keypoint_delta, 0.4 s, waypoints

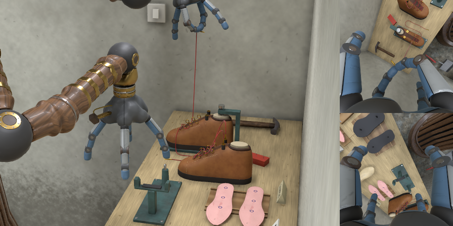R -126 716 1388, 0 100 0, -3 0 100, 195, tips 0 -110 179, 109 0 179, 0 109 179, -109 0 179. L 107 544 2068, 28 95 -13, -54 4 -84, 0, tips 0 8 163, 115 0 177, 0 -8 163, -115 0 177. Base. Camera 1790, 0 39 92, 100 1 0

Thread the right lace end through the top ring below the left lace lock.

R500500501500500499500500499t500500500i500500500m500500500r500500500 L506474502491501496494501493t500490491i500500500m499517485r500500500 B500500500
